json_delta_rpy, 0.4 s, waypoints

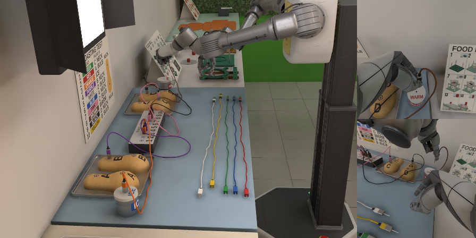R 495 -249 108, 1 42 -91, 100 -1 0, 12, tips 15 30 134, 16 71 135, 7 47 80, -11 43 71. L 725 -283 163, 19 -54 -82, -94 -33 0, 1, tips 17 -39 134, 18 -63 136, 7 -48 67, -11 -46 60. Base. Camera 373 1857 801, 12 -90 -41, -99 -11 -5

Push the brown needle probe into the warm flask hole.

{"right": {"position": {"x": 0.2, "y": -0.1, "z": -0.3}, "thumb": {"thumb_x": 0.5, "thumb_y": 0.1, "thumb_z": 0.0}, "index": {"index_x": -0.2, "index_y": -0.3, "index_z": 0.0}, "middle": {"middle_x": -0.1, "middle_y": -0.6, "middle_z": -0.2}, "ring": {"ring_x": 0.0, "ring_y": -0.1, "ring_z": -0.5}}, "left": {"position": {"x": 1.0, "y": 1.3, "z": 0.3}, "rotation": {"roll": 0.0, "pitch": -0.1, "yaw": 0.0}, "grip": 0.00, "thumb": {"thumb_x": 4.0, "thumb_y": -9.0, "thumb_z": -2.0}, "index": {"index_x": 0.7, "index_y": 10.2, "index_z": -3.1}, "middle": {"middle_x": 0.0, "middle_y": -0.1, "middle_z": 0.5}, "ring": {"ring_x": 0.0, "ring_y": 0.2, "ring_z": 0.2}}}
